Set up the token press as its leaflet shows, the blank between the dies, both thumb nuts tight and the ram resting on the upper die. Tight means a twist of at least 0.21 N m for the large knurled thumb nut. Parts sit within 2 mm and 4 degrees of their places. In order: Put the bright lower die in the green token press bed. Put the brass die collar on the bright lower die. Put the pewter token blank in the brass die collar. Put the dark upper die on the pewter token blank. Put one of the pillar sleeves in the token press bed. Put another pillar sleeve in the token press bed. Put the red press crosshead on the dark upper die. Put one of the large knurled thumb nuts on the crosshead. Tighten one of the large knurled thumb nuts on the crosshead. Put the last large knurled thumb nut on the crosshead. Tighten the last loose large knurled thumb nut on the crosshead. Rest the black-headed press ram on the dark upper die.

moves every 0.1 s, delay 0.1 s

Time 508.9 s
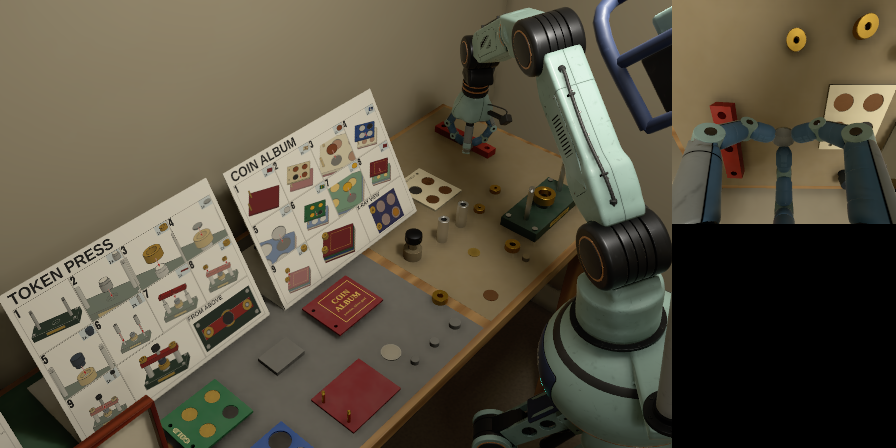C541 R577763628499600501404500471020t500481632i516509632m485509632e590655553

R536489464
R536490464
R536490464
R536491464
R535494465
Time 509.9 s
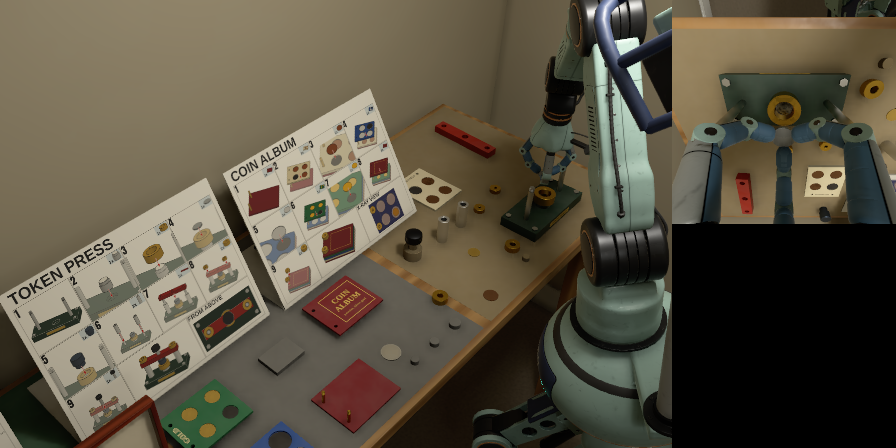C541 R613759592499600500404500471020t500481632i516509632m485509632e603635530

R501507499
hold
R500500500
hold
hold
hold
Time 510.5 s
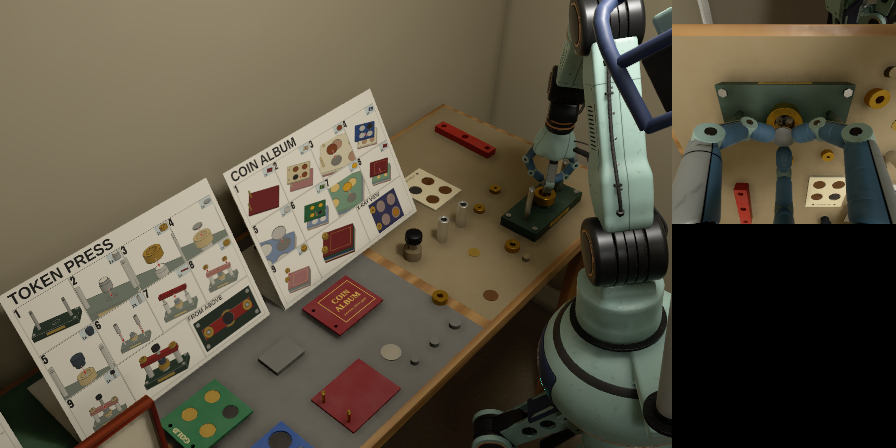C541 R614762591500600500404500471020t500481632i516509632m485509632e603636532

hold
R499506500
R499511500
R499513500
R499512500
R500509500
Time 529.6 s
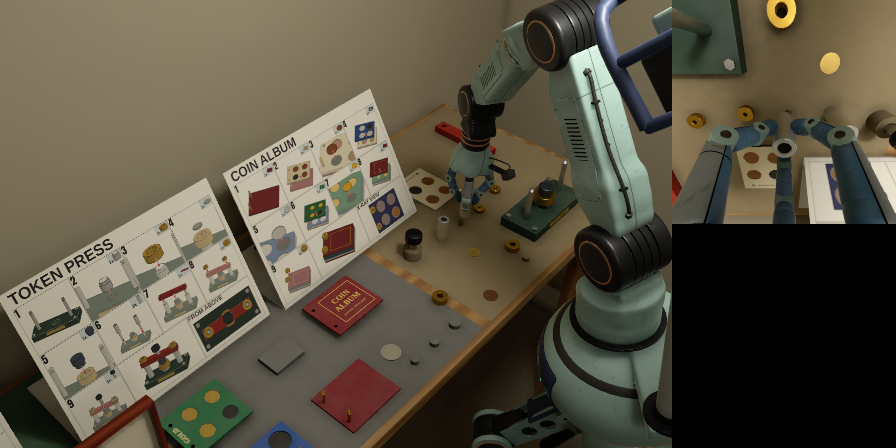C541 R570764581500600500404500471019t500483646i516509646m485509645e586637525

R538476515i486494493m511492494
R541478517500500499500t500511494i484492491m513491492
R543479517t500513494i483491490m515490491
R544479517t500514493i482490489m516489490
R543480517
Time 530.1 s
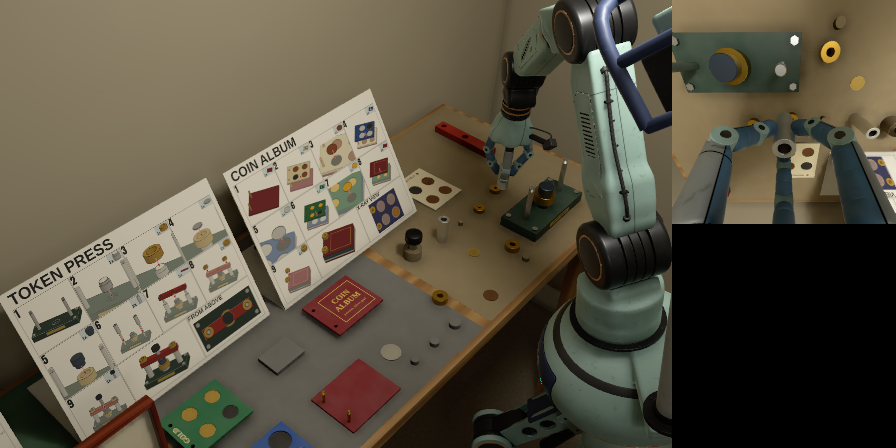C541 R592751590499600500404499471018t500483645i515509645m485508645e596633522

R543480517i483490490
R543480517
R542482516
R538485515
R533490513t500511495i486492493m513491493
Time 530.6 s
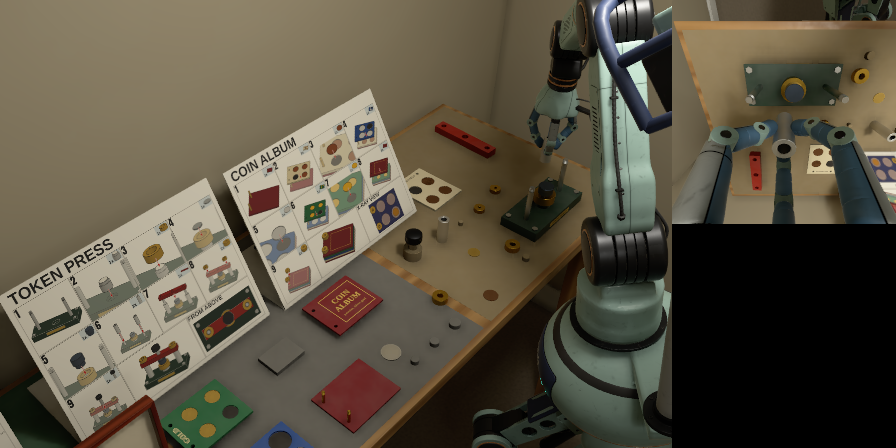C541 R615741599499600500404499471018t500483645i515509645m485508645e604632524

R527495511t500513494i484491491m515490491
R518501507t500509496i489494494m510493494
R510505504
R504504502
hold
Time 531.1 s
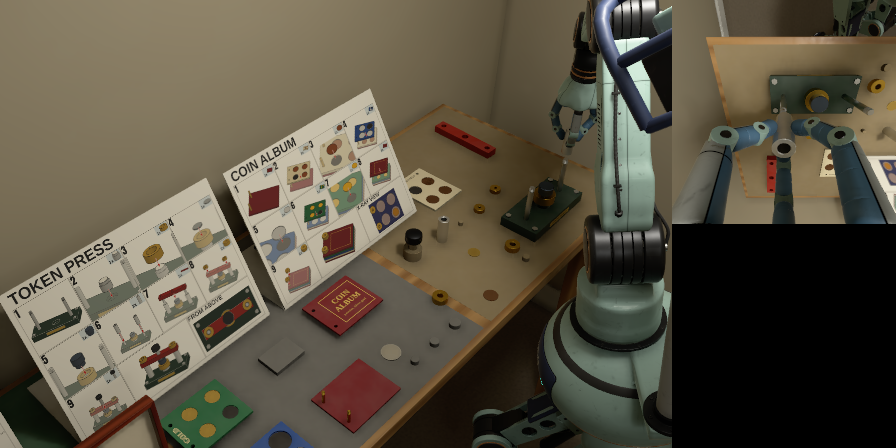C541 R626740603500600500404500471019t500483646i515509645m485508645e608634529

hold
hold
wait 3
R500506500
R500512500
R500512500
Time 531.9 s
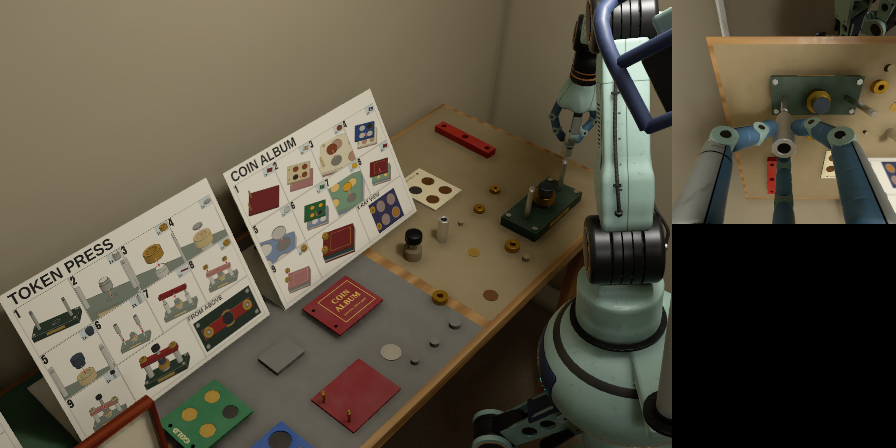C541 R626742603500600500404500471019t500483646i515509645m485508645e608634530

R500510500
R500509500
R500510500
R500515500
R500520500
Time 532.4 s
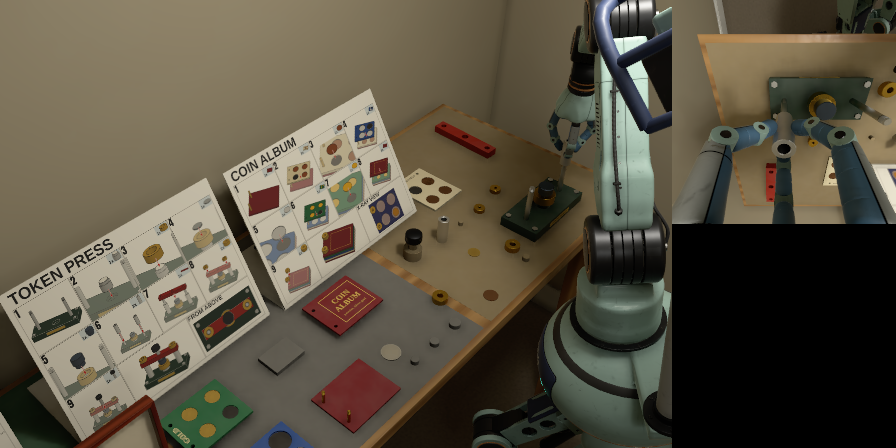C541 R626748603500600500404500471019t500483646i515509645m485508645e609636533

R500525501
R500528500
R500527500
R500525500
R500519500i488493494m509492495
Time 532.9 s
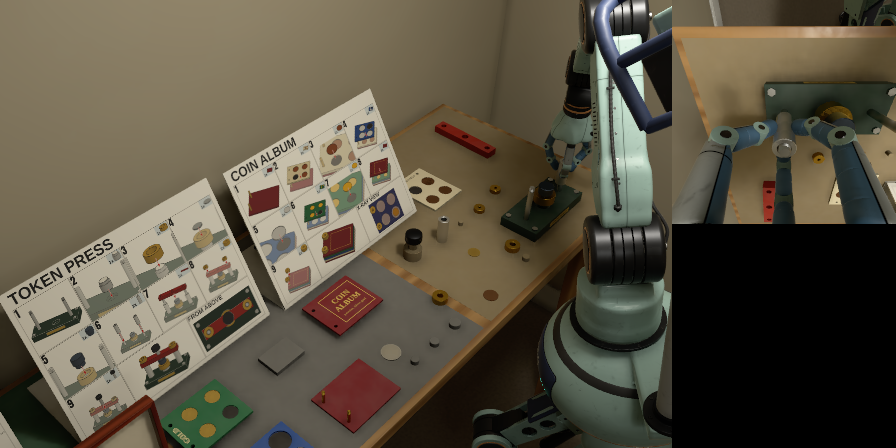C541 R626762603500600500404500471019t500483646i515509645m485508645e609640540

R500512500
R500506500
hold
Rt500511495i487492493m511492494
Rt500513494i485491492m514491493
Rt500514493i483490490m515490491
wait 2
Rt500507497i491495496m508495496
R500500501t500500501i500500501m500500501
Rt500498500i502501500m498501500
Rt500496500i503502500m496502500
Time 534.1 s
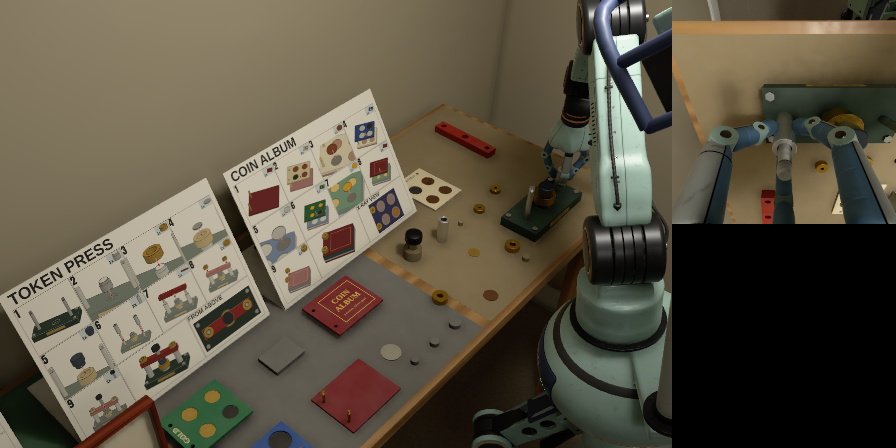C541 R626766603500600500404500471020t500482646i516510646m485508646e609642543

Rt500494500i505503500m495503500
Rt500493500i506503500m495504501
Ri504502500m496503501
R500497500t500495501i504502501m495503501
R500487499
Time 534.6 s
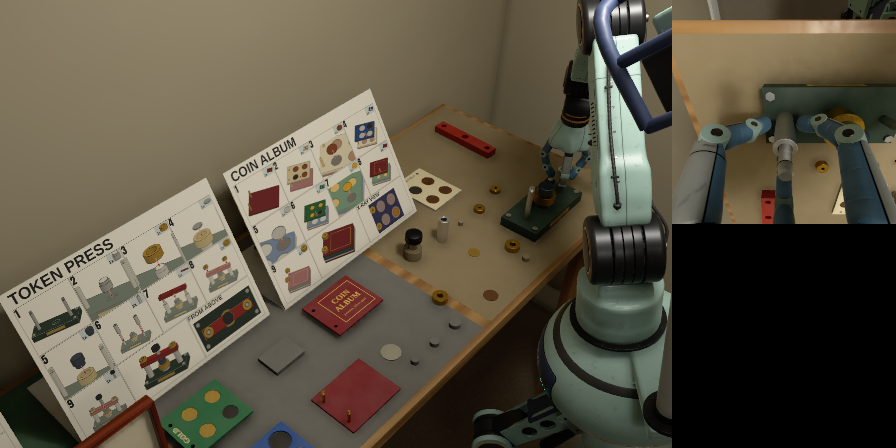C541 R626767603500600500404500471035t500474646i522513646m479512646e610642544

R500476499m497502500
R500466500t500499500
R497460499i501501500m499501500
R486462493
R474470487
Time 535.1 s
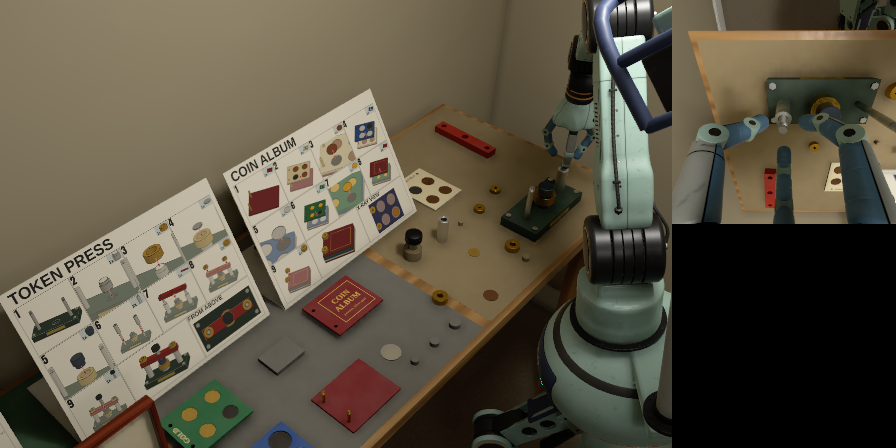C541 R625750603500600500404500471041t500471647i524514647m475514646e609637535

R463483481
R457496477
R455503477
R454507477
R455508477
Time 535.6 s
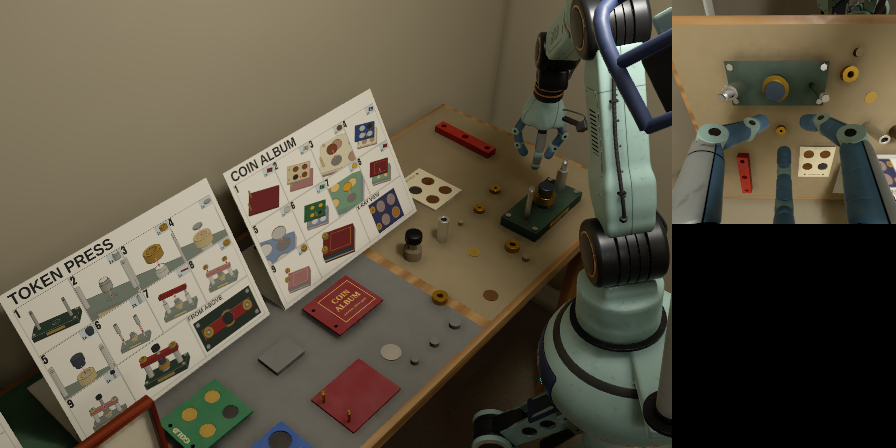C541 R603745592501600500404501471041t500471647i525515647m475514646e601632521

R455508477
R455508477
R456509478
R455509477
R456509478
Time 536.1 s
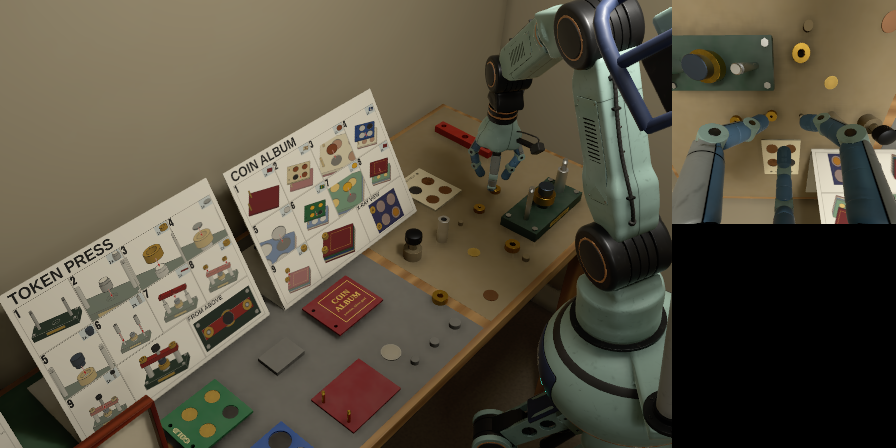C541 R579749579501600500404501471042t500471647i525515647m475514646e594631514

R457510479
R462511480
R468512484
R476512489
R485512493
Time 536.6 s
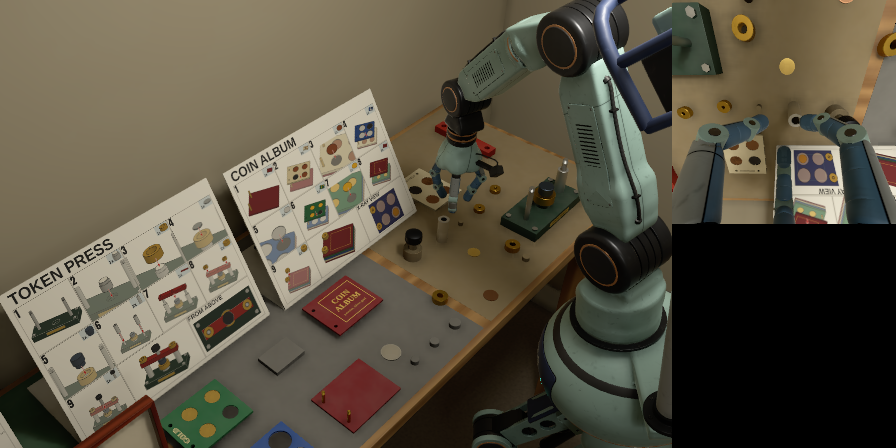C541 R558755568501600500404501471042t500471647i525515647m475514646e588632512

R493510497
R498506499
hold
R500500500
hold
hold
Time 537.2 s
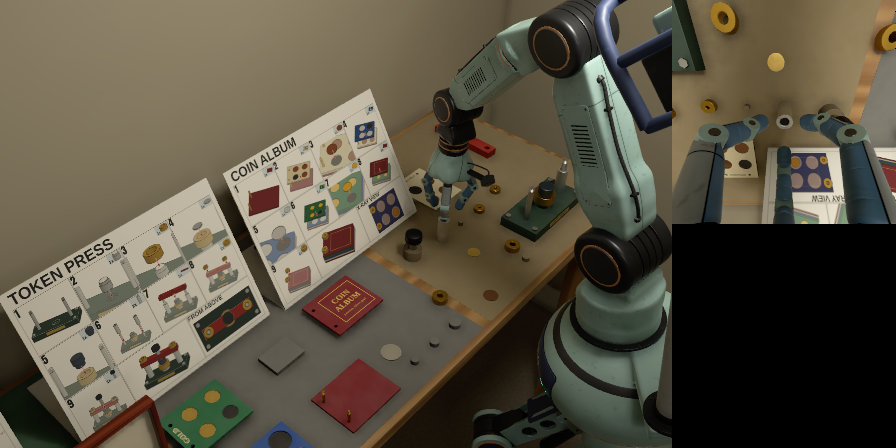C541 R555759567500600500404500471042t500471647i525515647m475514646e586634514

R499509500
R499519500
R499525501
R500524500
R500520500
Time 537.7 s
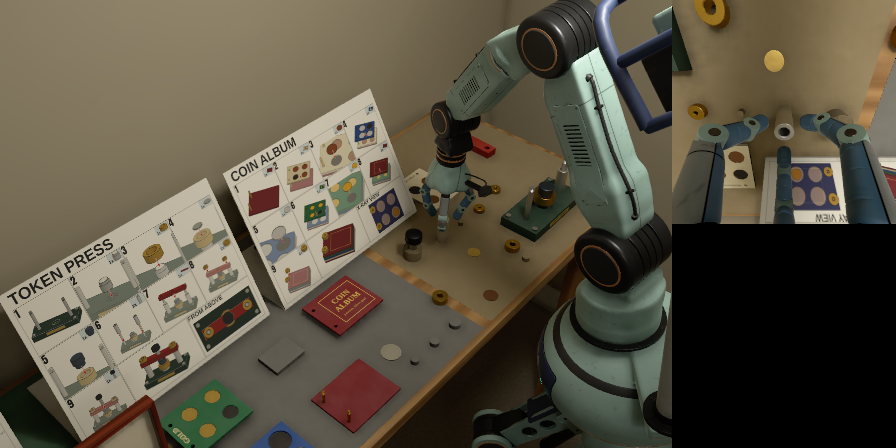C541 R555767567501600500404500471042t500471647i525515647m475514646e582636518

R500513500
R500507500
hold
hold
hold
hold
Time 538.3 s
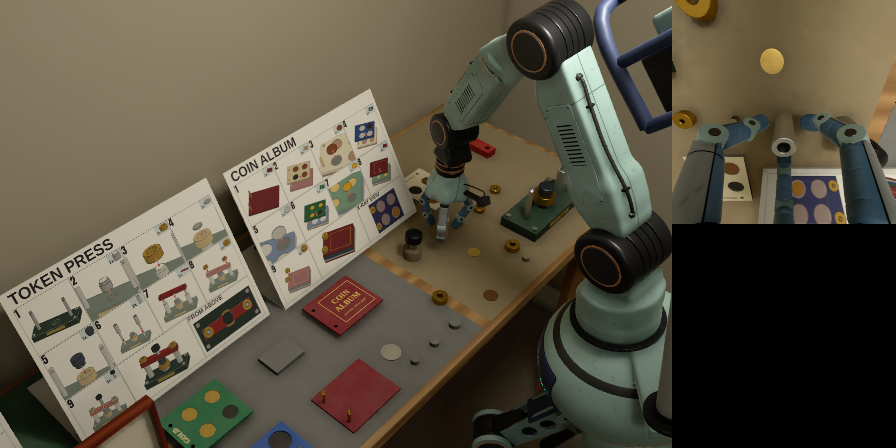C541 R555772567500600500404500471042t500471647i525515647m475514646e579639521

Rt500512500i489493500m510494500
hold
Rt500512500i489494500m510494500
Rt500504498i495497497m504497498
Rt500507496i490494494m509495495
Rt500513493i483490489m516491490
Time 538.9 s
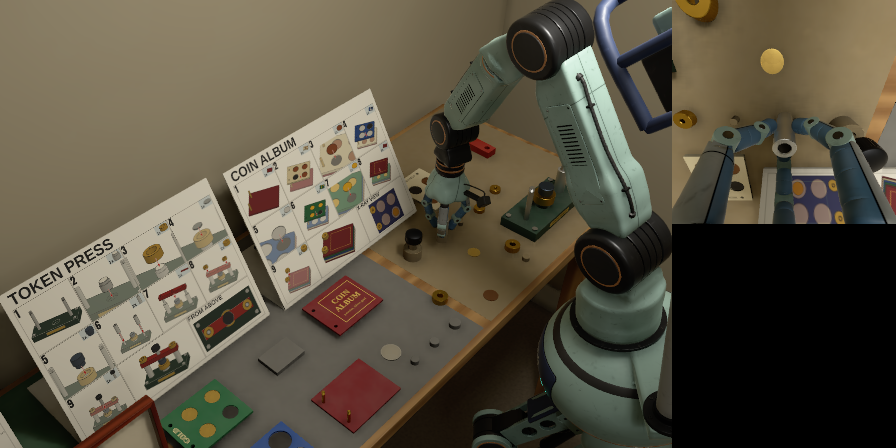C541 R555772567500600500404500471021t500482647i516509647m483509647e579639521

Rt500515492i481489488m519490488
Rt500510495i487493493m513493493
hold
Rt500509496
hold
R500495500
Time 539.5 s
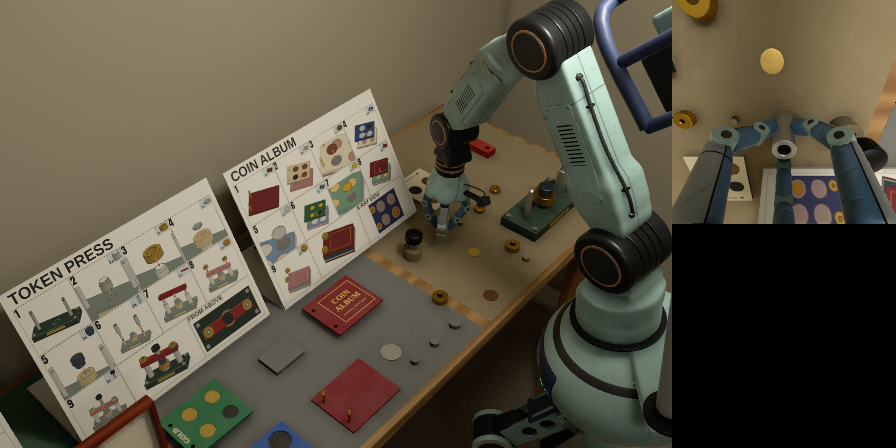C541 R555772567500600500404500471019t500483646i515508646m484509645e579639521

R500487500
R505479501
R514475503
R523473505
R532473507
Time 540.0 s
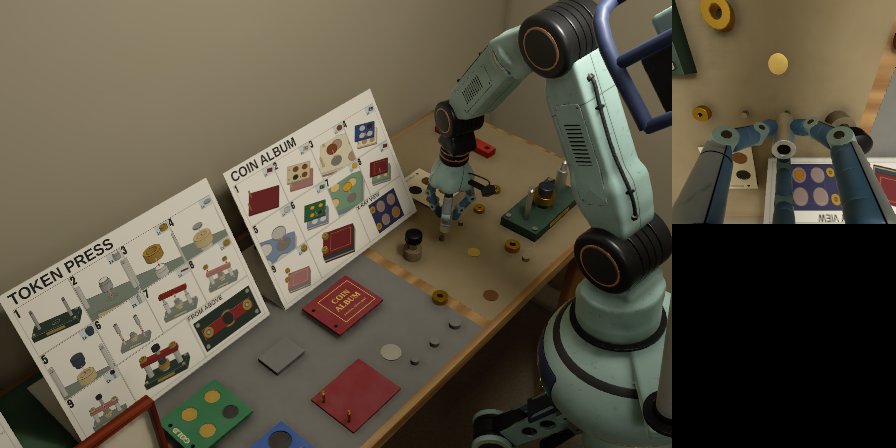C541 R558764567500600500404500471019t500483646i515508646m484509645e584635517

R538474508t500511494i486492492m515492492
R541474509t500513494i484491491m517491491
R541475509t500515493i482490490m518490490
R541476510t500514493
R541477510
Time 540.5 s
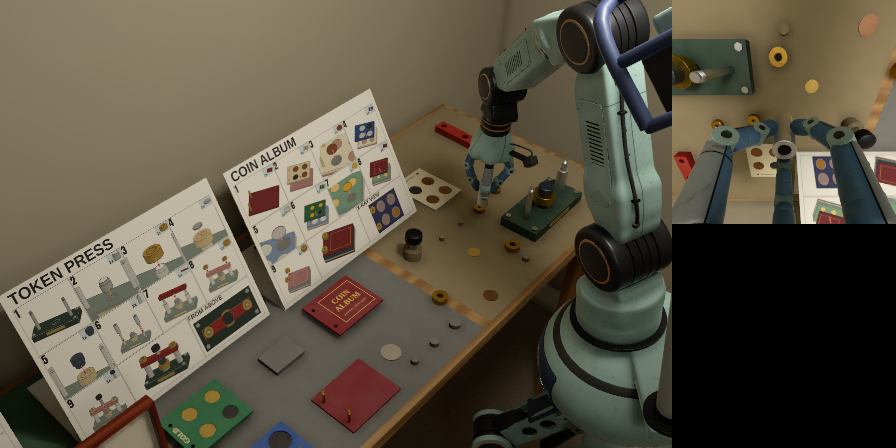C541 R578749572499600500404499471018t500484646i515508646m484509645e595629508

R539479509m519490489
R535484508
R530489507
R523496505
R514502503
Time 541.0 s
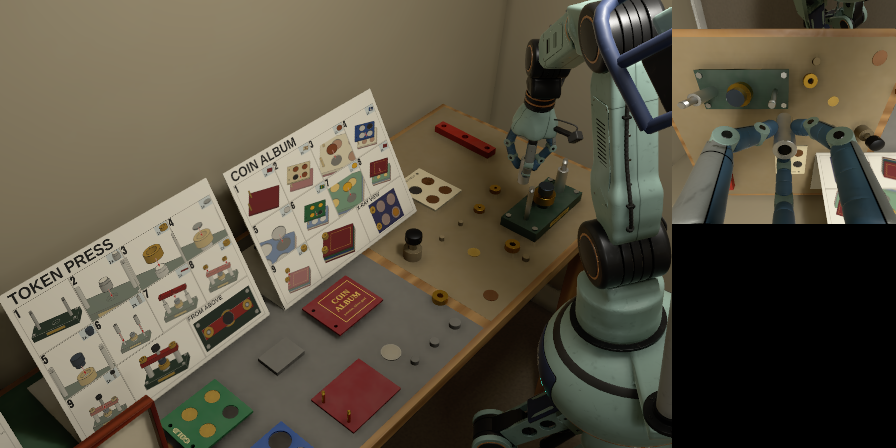C541 R598739577499600500404499471018t500484645i515508646m484509645e600627504

R507504502t500509496i488493494m513494494
hold
hold
Ri487493493
R500500500
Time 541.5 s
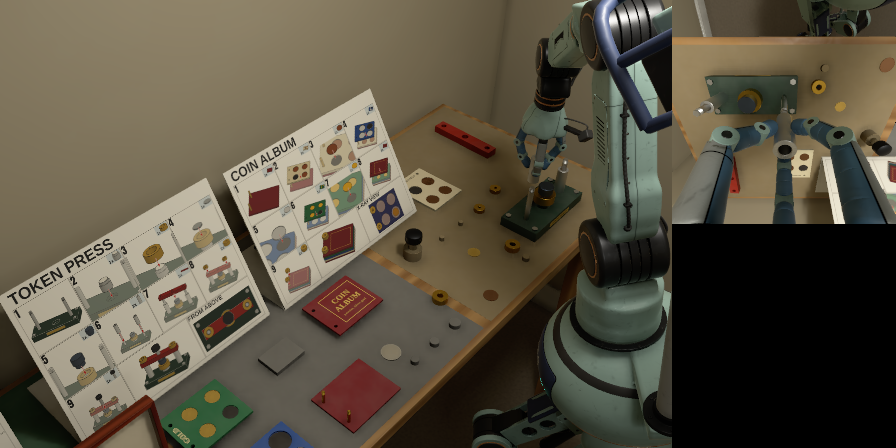C541 R602740578500600500404500471019t500484646i515508646m484509646e600628506

hold
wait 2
R500506500
R501512500
R501512500
R501508500
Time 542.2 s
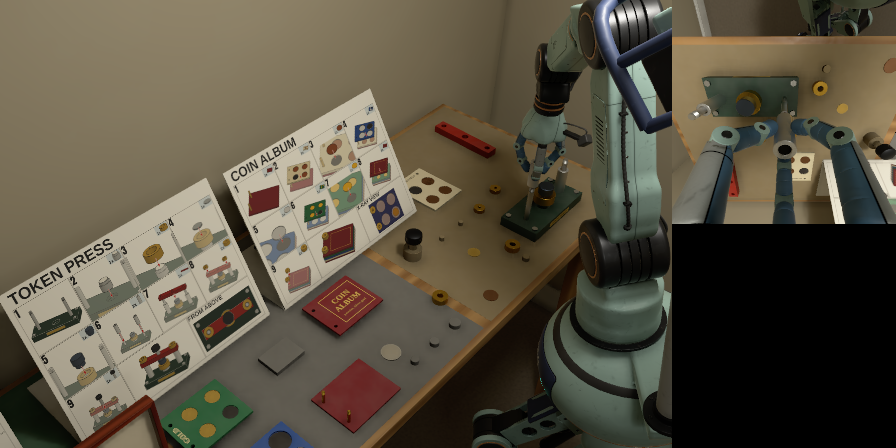C541 R602743577500600500404500471019t500484646i515509646m484509646e600628507

R500508500
R500510500
R500516500
R500521500
R500525500
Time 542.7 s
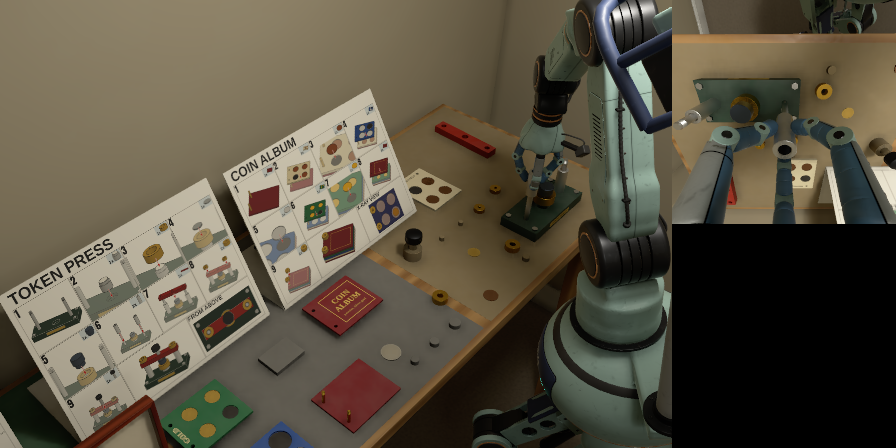C541 R603750577500600500404500471019t500484646i515509646m484509646e600629512

R500527500t500511495i485492492m515491492
R500526500t500509496i487494493m513492493
R500524501t500511495i485492492m515491492
R500518501t500509495i487494493m513493493
R500512500
